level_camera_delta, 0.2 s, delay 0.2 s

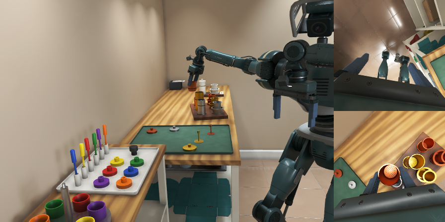R 138 318 1824, -28 94 21, 61 1 80, 52. L 376 285 877, 0 100 0, -53 0 85, 110. Base. Camera 536, -2 26 97, 100 7 0

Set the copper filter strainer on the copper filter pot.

R525489530500503500492 L500500500 B500500500
